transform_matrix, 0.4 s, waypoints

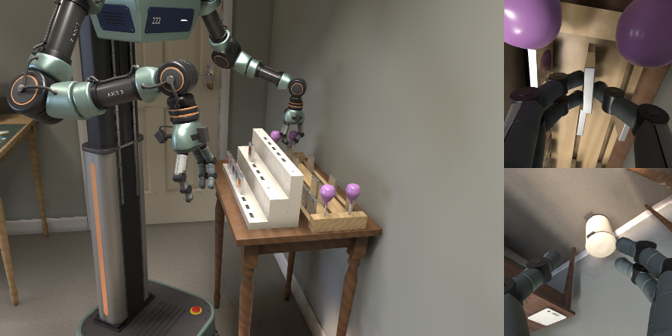R 411 -337 265, 21 0 -98, 0 100 0, 56, tips 0 -37 145, 12 36 146, -12 36 146. L 357 529 115, -2 -2 -100, 75 67 -3, 5, tips 0 12 145, 12 -10 147, -12 -10 147. Base. Camera 808 -1025 630, -34 86 -37, 92 39 6
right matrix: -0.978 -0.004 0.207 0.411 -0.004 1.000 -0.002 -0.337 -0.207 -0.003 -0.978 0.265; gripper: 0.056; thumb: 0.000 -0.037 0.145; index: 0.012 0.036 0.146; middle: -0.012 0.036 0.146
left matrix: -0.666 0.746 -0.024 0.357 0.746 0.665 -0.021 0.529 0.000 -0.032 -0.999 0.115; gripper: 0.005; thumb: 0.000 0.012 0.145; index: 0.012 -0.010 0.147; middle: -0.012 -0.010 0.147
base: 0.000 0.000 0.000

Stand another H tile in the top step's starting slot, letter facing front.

right matrix: -0.978 -0.004 0.209 0.411 -0.003 1.000 0.006 -0.337 -0.209 0.005 -0.978 0.265; gripper: 0.057; index: 0.012 0.037 0.146; middle: -0.012 0.037 0.146
left matrix: -0.992 0.124 -0.001 0.356 0.124 0.992 -0.036 0.524 -0.003 -0.036 -0.999 0.178; gripper: 0.000; thumb: 0.000 0.001 0.140; index: 0.012 -0.001 0.143; middle: -0.012 -0.001 0.143
base: 0.000 0.001 0.001
